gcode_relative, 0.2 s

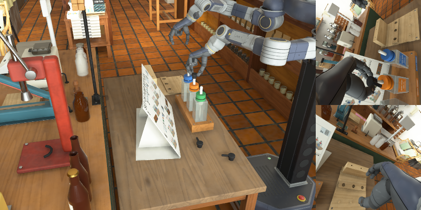R 546 -322 295, 0 0 -100, 93 -36 0, 59, tips 15 10 125, 24 84 125, 6 84 125, -10 40 66, -21 39 59. L 546 -52 231, 24 20 -95, -68 74 -2, 21, tips 15 -28 124, 24 -63 125, 6 -64 125, -10 -43 56, -22 -42 51. Base. Camera 995 1209 861, -17 -84 -52, -98 21 -2

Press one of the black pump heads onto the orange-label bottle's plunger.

T1 G91 G1 X0.0 Y0.0 Z0.0 A0.0 B0.0 C0.0 S59.5
T2 G91 G1 X-0.2 Y-0.4 Z-4.2 A0.0 B0.0 C0.0 S5.8
T2 M100 (thumb) 0.5 -2.7 -1.5
T2 M100 (index) -0.5 2.0 -1.0
T2 M100 (middle) 0.0 1.5 -0.5
